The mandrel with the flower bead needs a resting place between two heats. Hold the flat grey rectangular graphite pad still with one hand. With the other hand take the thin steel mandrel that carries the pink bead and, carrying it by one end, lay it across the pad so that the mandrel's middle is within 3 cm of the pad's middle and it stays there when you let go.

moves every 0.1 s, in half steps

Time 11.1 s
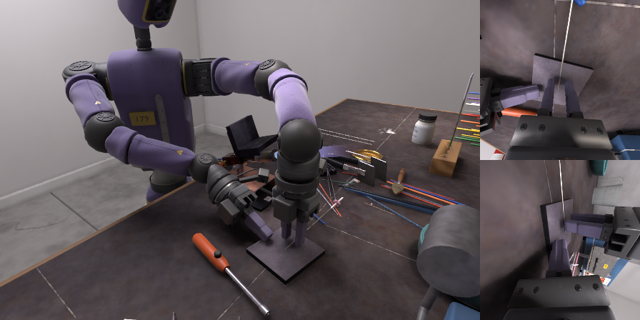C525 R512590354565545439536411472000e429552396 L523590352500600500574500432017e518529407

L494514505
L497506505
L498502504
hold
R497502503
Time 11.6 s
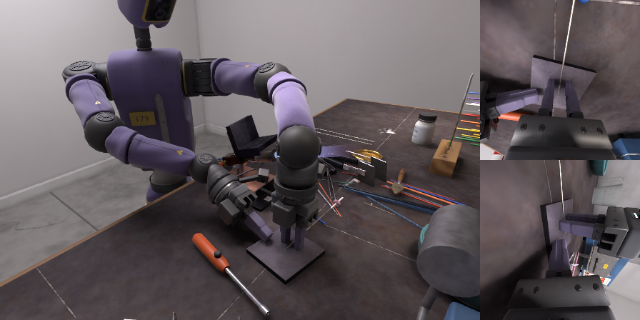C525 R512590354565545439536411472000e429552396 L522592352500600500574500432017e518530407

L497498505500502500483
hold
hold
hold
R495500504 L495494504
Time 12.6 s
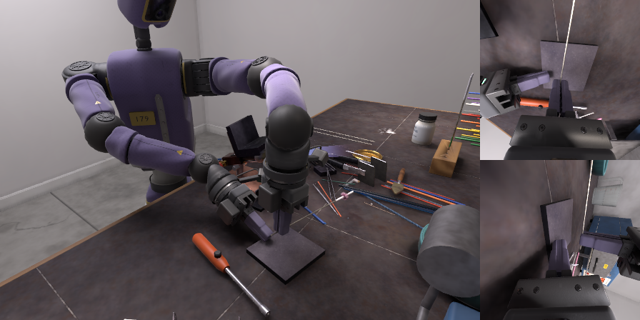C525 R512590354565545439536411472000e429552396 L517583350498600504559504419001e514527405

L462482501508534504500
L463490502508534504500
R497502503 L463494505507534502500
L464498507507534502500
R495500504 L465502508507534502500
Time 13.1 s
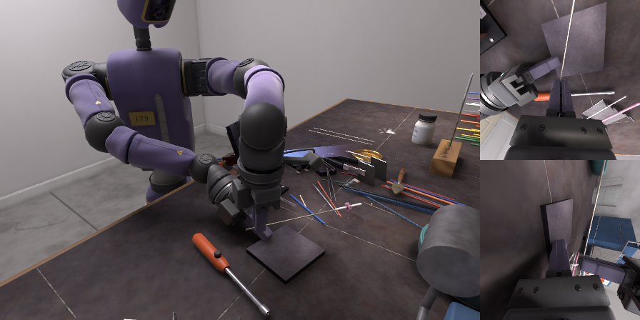C525 R512590354565545439536411472000e429552396 L507581350499599513526513404001e507528401

L464506510508534501500
L463510512508534501500e471506488
L463516515508534501500
L464522517507532499500
L469530519506528500500
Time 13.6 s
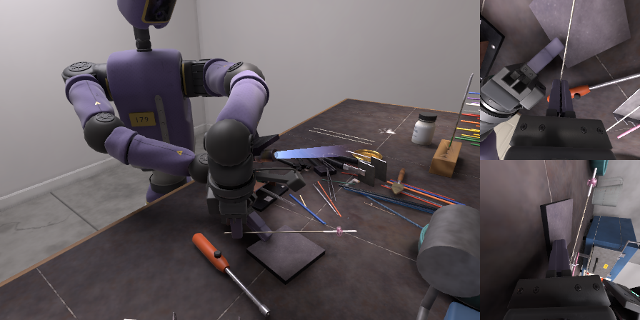C525 R512590354565545439536411472000e429552396 L498586352504598520495520402001e503529398

L474532516506524500500
L485520510503514500500
hold
L498498507
hold
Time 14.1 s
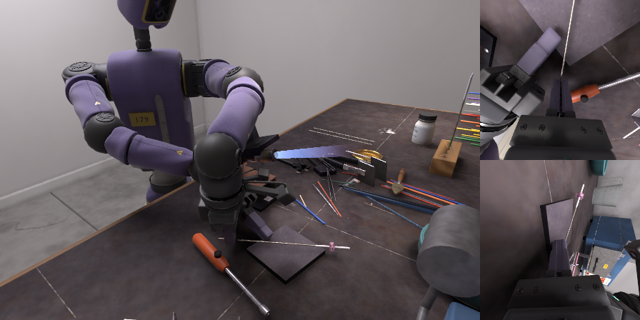C525 R512590354565545439536411472000e429552396 L495590353505598522487522403001e502531398

hold
L500504506
L500512506500498497500
L498510504
L497506505
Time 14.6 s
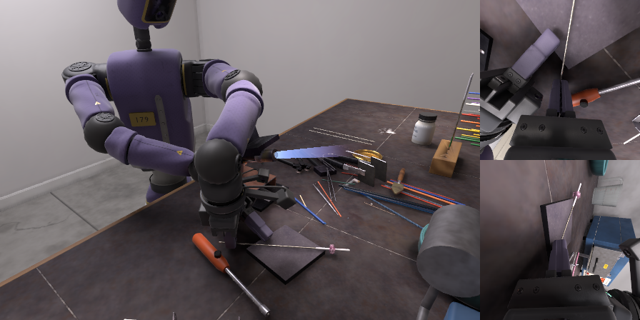C525 R512590354565545439536411472000e429552396 L495592353506597522488522403001e501532397

hold
L500498506500500500513
hold
hold
hold
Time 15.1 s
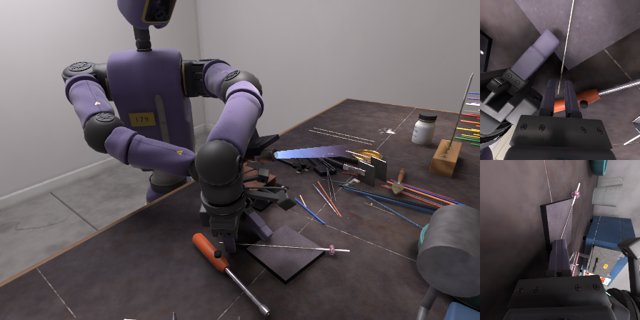C525 R512590354565545439536411472000e429552396 L495592353506597522488523403014e501533397

L497496505
L497486505
L497474505
L497460503
R497502503 L496454498
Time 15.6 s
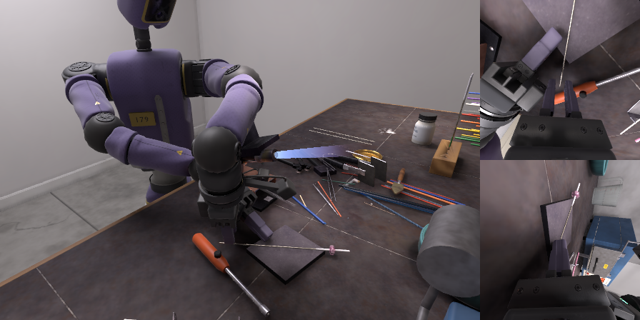C525 R512590354565545439536411472000e429552396 L495586352506597522488522403014e501530398

L496468498
hold
hold
hold
R495500504 L498498507
hold
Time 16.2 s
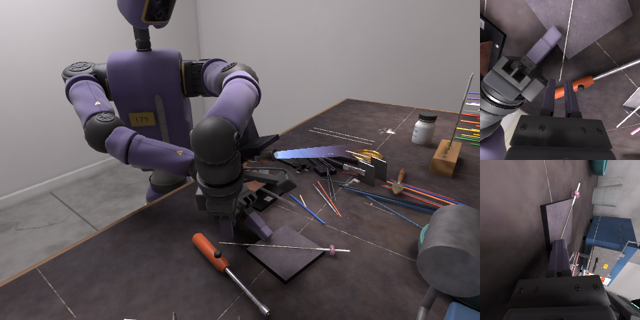C525 R512590354565545439536411472000e429552396 L495583352506597522488523403014e500529397

R495494504 L498486504498500501500
R495482504 L496464501496500501500
R486474512 L495450497493500501500
R465474527 L495446497488500502500
R451476535 L494446500487500503500e507468512
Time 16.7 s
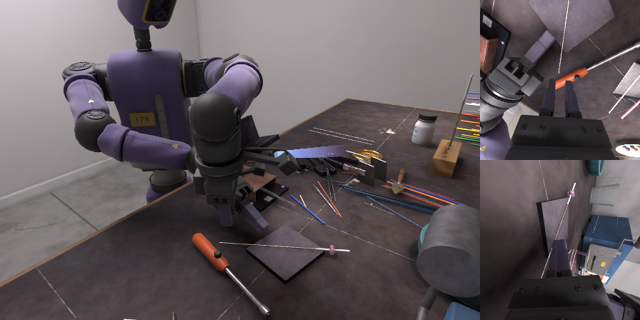C525 R509586356565545439536411472000e424550393 L495574350504599517487517402014e501524398

R447478537 L496448501485500504500
R446480535500500500540 L497450500485500504540
R446480532500500500540 L497452500487500503540
R448480528500500500540 L496454501487500503540
R454482526500500500540 L497456503488500502540
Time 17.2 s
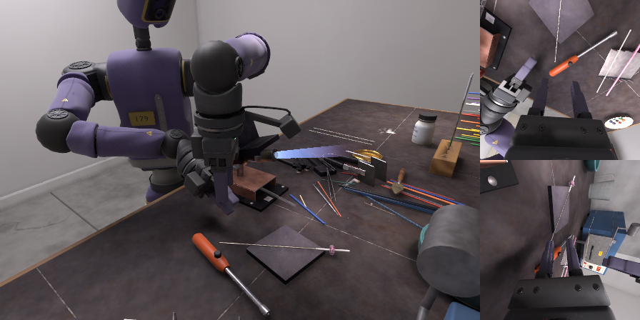C525 R495580365565545439536411472026e410547388 L494561349501600504487504401043e505515403

R466488518500500500540 L498466504491500502500
R482494510500500500527
hold
hold
hold
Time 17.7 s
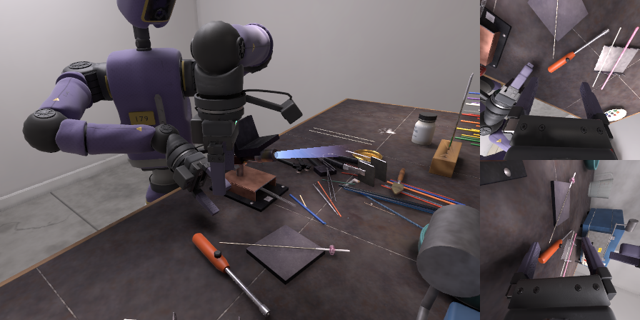C525 R491579367565545439536411472067e406547387 L494556348499600500487500401068e506514404

hold
hold
L498498504
R498500501
R500500500
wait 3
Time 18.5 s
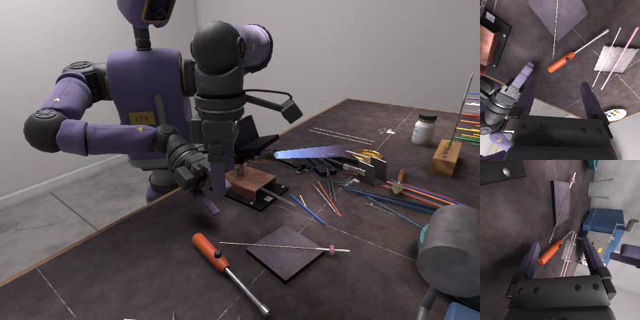C525 R491579367565545439536411472067e406547387 L494556348500600500487500401068e506514404

hold
hold
hold
hold
hold
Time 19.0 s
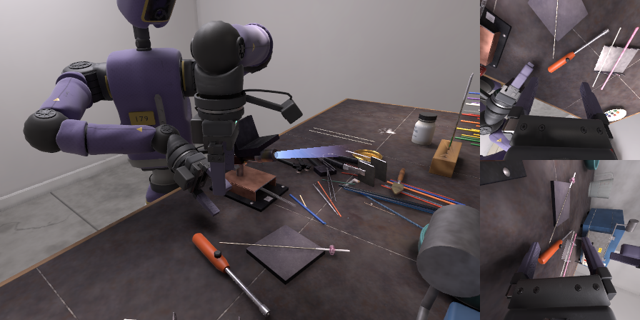C525 R491579367565545439536411472067e406547387 L494556348500600500487500401068e506514404

done
